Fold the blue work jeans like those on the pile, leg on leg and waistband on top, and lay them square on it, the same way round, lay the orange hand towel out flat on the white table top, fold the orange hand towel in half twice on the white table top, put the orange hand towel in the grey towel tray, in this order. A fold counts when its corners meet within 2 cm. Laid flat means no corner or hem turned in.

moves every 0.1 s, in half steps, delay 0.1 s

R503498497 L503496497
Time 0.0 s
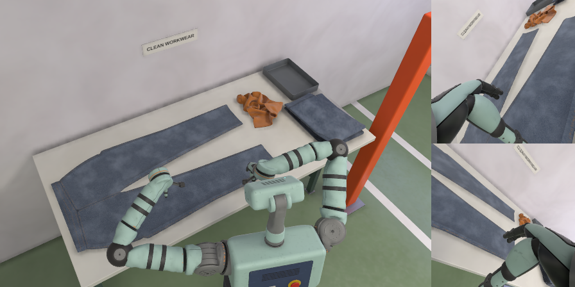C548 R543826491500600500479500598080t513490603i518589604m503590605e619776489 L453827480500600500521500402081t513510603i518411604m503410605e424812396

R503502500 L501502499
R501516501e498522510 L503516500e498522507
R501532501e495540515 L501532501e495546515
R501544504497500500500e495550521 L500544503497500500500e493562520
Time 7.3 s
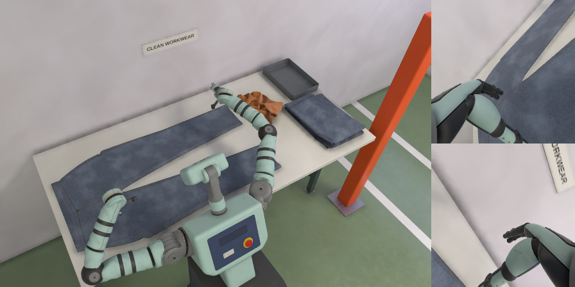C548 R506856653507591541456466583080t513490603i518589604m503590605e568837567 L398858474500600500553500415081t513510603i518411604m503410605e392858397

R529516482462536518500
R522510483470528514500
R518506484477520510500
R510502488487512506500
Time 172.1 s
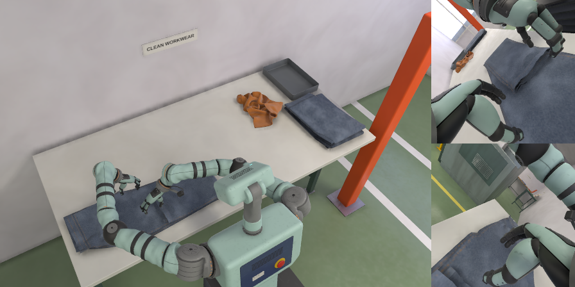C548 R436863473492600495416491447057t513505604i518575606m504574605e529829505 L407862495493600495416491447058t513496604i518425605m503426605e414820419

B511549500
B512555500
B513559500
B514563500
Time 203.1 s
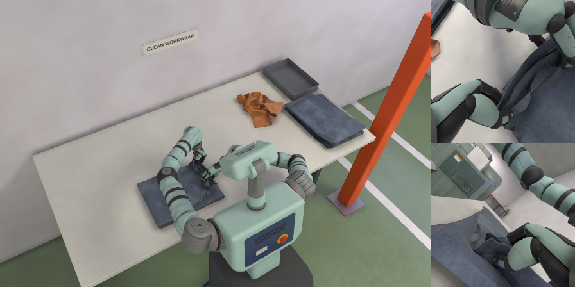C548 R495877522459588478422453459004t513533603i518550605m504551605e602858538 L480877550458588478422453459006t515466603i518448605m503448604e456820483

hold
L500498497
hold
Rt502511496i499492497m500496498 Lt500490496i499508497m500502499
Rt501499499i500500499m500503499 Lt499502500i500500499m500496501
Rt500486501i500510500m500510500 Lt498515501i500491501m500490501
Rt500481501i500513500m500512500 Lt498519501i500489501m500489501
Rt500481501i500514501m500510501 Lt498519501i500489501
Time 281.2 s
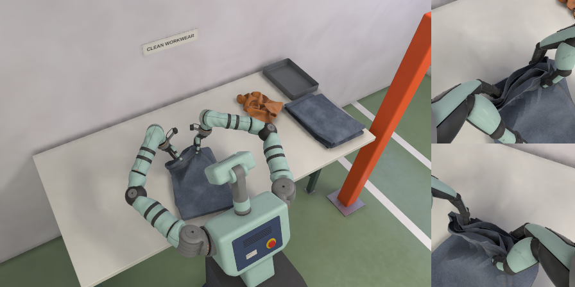C548 R482858551490572432472564572019t515530603i517572608m503552607e566829561 L462856539567561458525428436081t513510603i518420606m504410605e423840473

L489490518
L489492518503498500500i499500500
L491494519i499494499
L492498521503498500500i500492498
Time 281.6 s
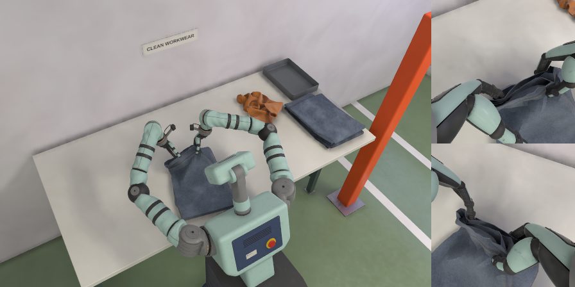C548 R482858551490572432472564572019t515530603i517572608m503552607e566829561 L459855544567562460526429434081t513510603i518420606m504410605e425839476

L492504524503498500500i500492498
L492508524
L495510521503500500500
L498512518
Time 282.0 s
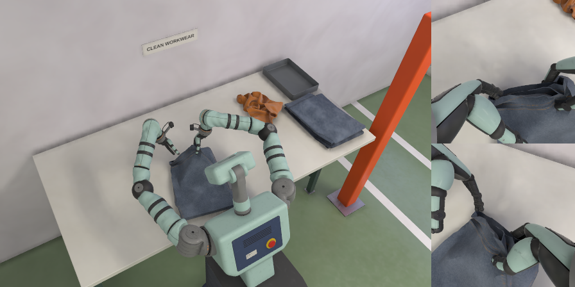C548 R482858551490572432472564572019t515530603i517572608m503552607e566829561 L457857550568562461526430434081t513510603i518411604m504410605e429839480

L502514511503498500500
L507516505
L507518502501498499500
L510522502
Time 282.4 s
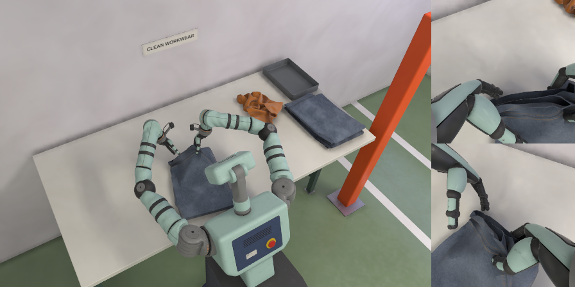C548 R482858551490572432472564572019t515530603i517572608m503552607e566829561 L457861553568562462526430433081t513510603i518411604m504410605e431842482

L510526502501498499500
R501494499499500499500 L510526502
L510522499501498499500
L509520498501498499500
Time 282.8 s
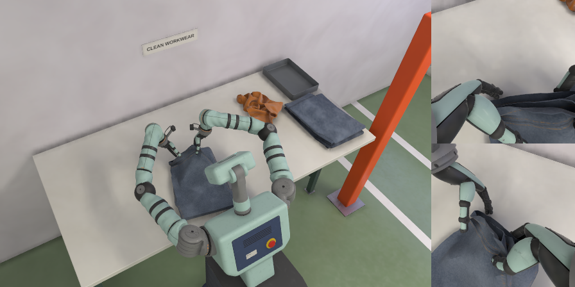C548 R482858551490572431472564571019t515530603i517572608m503552607e566829561 L459867554570562463526431433081t513510603i518411604m504410605e430846482

R503496497 L507514496
L509510492
L512506484
L514504477
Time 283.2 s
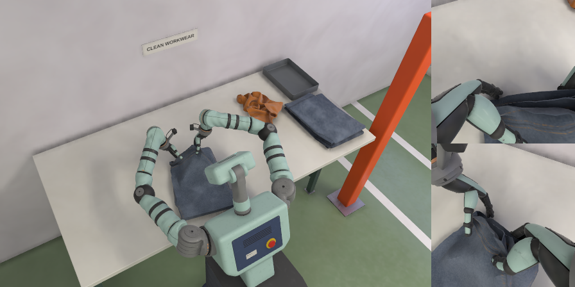C548 R482858551490572431472564571019t515530603i517572608m503552607e566829561 L461871553570562464526431433081t513510603i518411604m504410605e429849481

L514502477
L514500479
L511500482e497514494
L508498485
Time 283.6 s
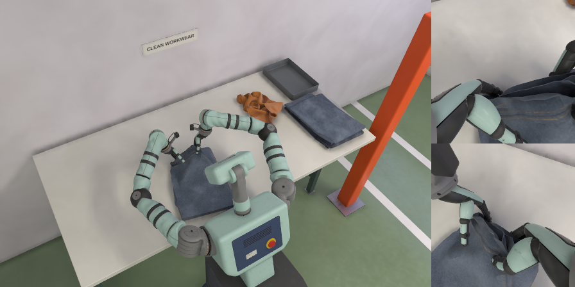C548 R482858551490572431472565571019t515530603i517572608m503552607e566829561 L464872548570562464527431433081t513510603i518411604m504410605e426851478

L508496490
hold
hold
L500496497
hold
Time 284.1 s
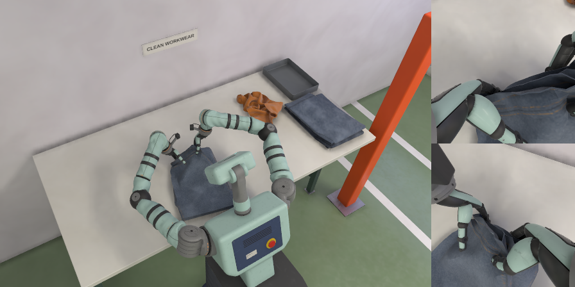C548 R482858551490572431472565571019t515530603i517572608m503552607e566829561 L465872547570562464526431433081t513510603i518411604m504410605e426853477

Lm499501501
hold
hold
hold
Lm500501500
hold
hold
hold
hold
hold
hold
hold
Lm501500499
hold
hold
hold
hold
hold
Lm499501501
hold
hold
hold
hold
hold
hold
hold
hold
hold
hold
hold
hold
hold
hold
hold
Lm500501500
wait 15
R501492499 L501498499m501500500
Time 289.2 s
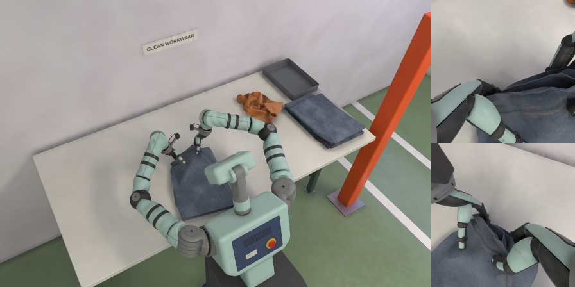C548 R482858551490572431472565571019t515530603i517572608m503552607e566829561 L465872547570562464526431433081t512510603i518411604m503411605e425852477

R501490499501502501500 L501500499
R501488499 L500502500
R501484499501502504500 L500502500m499500500
R500482497501502504500 L501502499
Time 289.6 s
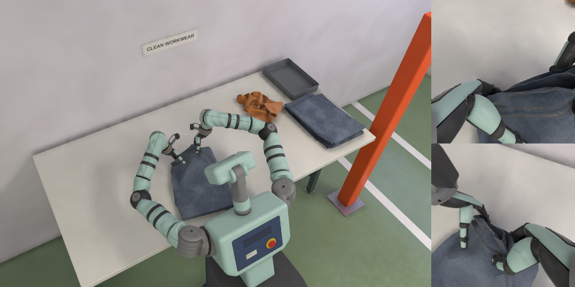C548 R482857551489572432472564572019t515530603i517572608m503552607e566828561 L464873548570562464526431433081t512510603i518411604m505410605e426853477

R500482497501502504500 L501502499
R501480499501502504500 L500502497
R501480499501502504500 L500500497
R500480497501502504500
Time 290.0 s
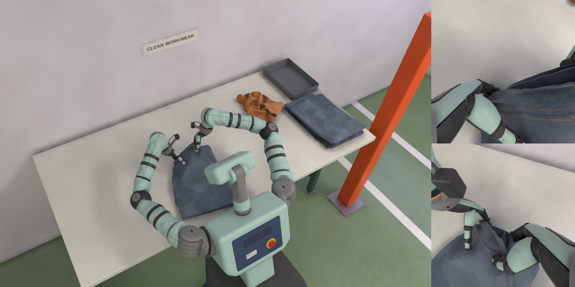C548 R481854551485572433471562573019t515530603i517572608m503552607e568827561 L464874548570562464526431433081t512510603i518411604m504410605e426854477

R503480497501504504500 L503496497
R503480497501504504500 L504496496
R501480499501502504500 L507498493
R501482499501502504500 L506498492
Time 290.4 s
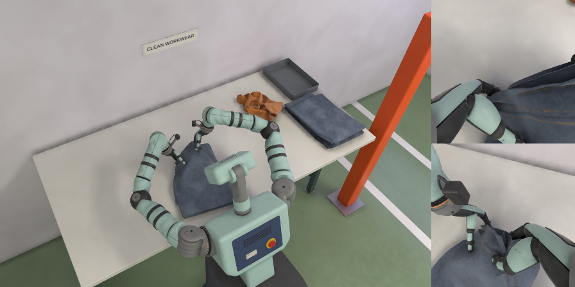C548 R481850551481573434471560574019t515531603i517572608m503552607e569826560 L465874547570562464526431433081t512510603i518411604m504410605e426854477

R500484497501502504500 L505496493
R500486497 L505496493
R501488499501502501500
Lt500501500
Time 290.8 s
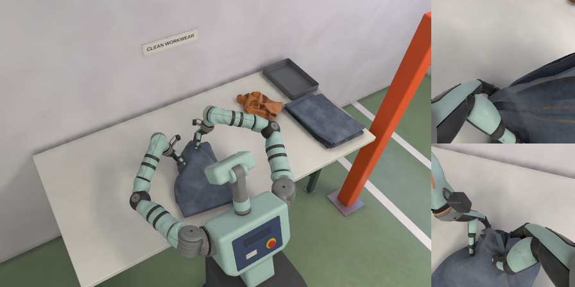C548 R481848551479573435471559575019t516531603i517572608m503552607e569825560 L466874546570562464526431433081t512510603i518411604m504411605e425854476

L503498497m499499500
Li500501500
Lt501500500
hold
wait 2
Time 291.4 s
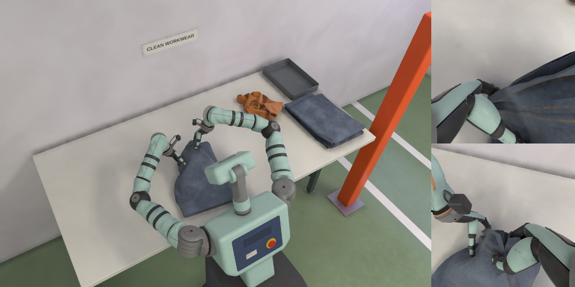C548 R481848551478573435471559575019t516531603i517573608m503552607e569825560 L466874546570562464526431433081t513511603i518412604m503411605e425854476

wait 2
Li500502500
Li500503501
Li500504501
Li500505502
Li500506502m500498500
Li500506501
Li500505501
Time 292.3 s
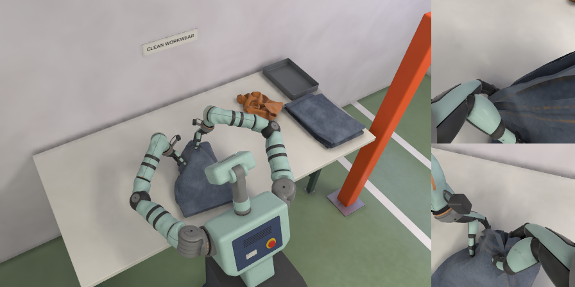C548 R481848551478573435471559575019t516531603i517573608m503552607e569825560 L466874546570562464526431433081t513511603i517416605m504411606e425854476

Li501504501
Li500503501
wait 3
Li500501500m499499499
hold
Li500500499
hold
Li500500501
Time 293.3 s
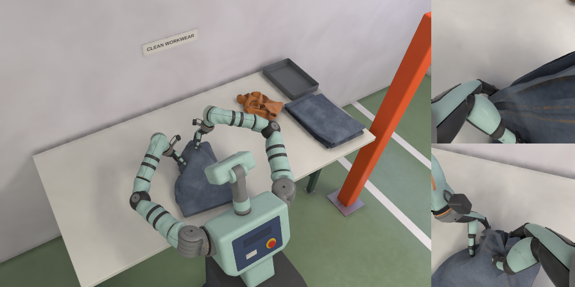C548 R481848551478573435471559575019t516531603i517573608m503552607e569825560 L466874546570562464526431433081t513511603i518421606m503410605e425854476

Li500502501
Li500502501
Li500500499
hold
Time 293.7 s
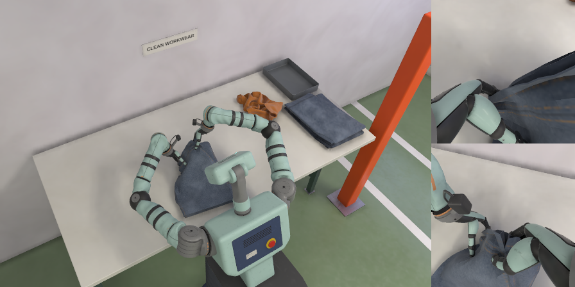C548 R481848551478573435471559575019t516531603i517573608m503552607e569825560 L466874546570562464526431433081t513511603i517421607m503410605e425854476

Li500498499
Li500499500
Li500501501
hold
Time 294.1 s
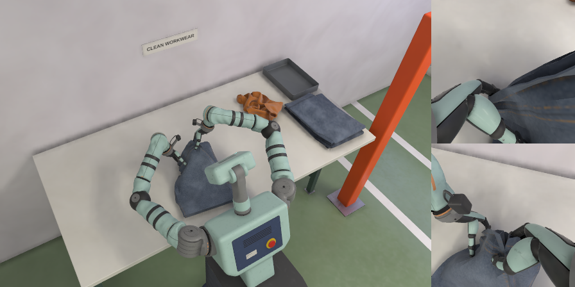C548 R481848551478573435471559575019t516531603i517573608m503552607e569825560 L466874546570562464526431433081t513511603i518419606m503410605e425854476

Li500501500
hold
Li500499499m500500501
hold
Li500500501
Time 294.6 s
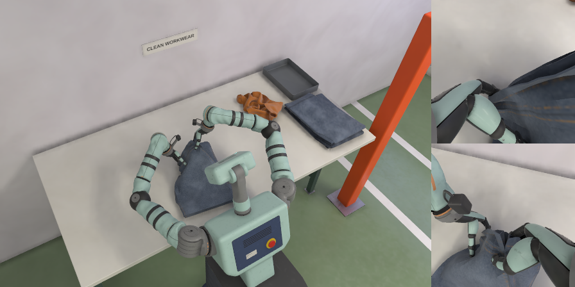C548 R481848551478573435471559575019t516531603i517573608m503552607e569825560 L466874546570562464526431433081t513511603i517419606m503410605e425854476

Li500502501
Li500501500m500501500
hold
Li500499499
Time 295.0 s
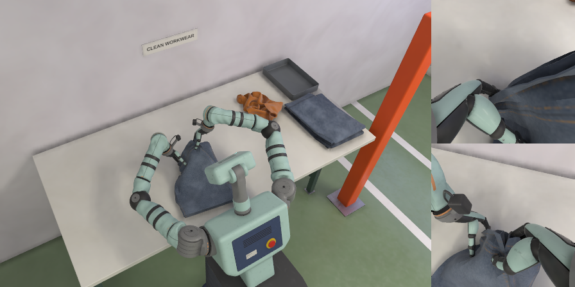C548 R481848551478573435471559575019t516531603i517572608m503552607e569825560 L466874546570562464526431433081t513511603i517420606m503410606e425854476

Lt499500500
Li500496500m500500499
Li500495499
Lt500499500i500493498
Li500495498
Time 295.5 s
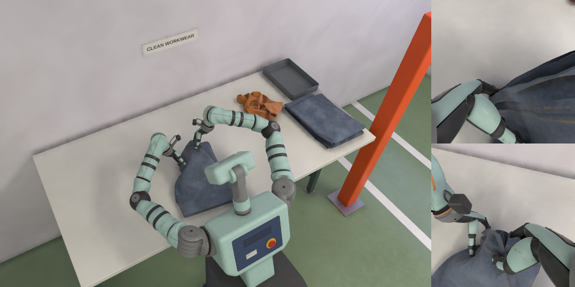C548 R481848551478573435471559576019t516531603i517572608m503552607e569825560 L466874546570562464526431433081t513511603i518415606m504411605e425854476

Li501494498m500499500
Li501494498
Li501494498
hold
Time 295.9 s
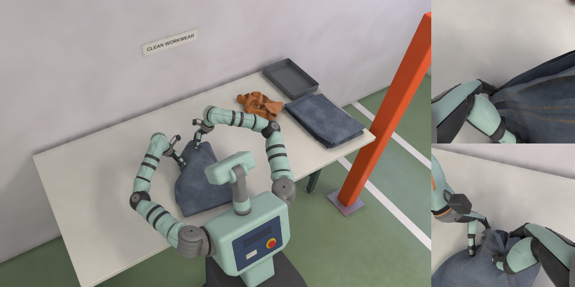C548 R481848551478573435471559576019t516531603i517573608m503552607e569825560 L466874546570562464526431433081t513510603i518411604m504410605e425854476

Li500497499
hold
Lm499501501
Li500499500
hold
Li499500500
Lm499501500
hold
Li500501500
hold
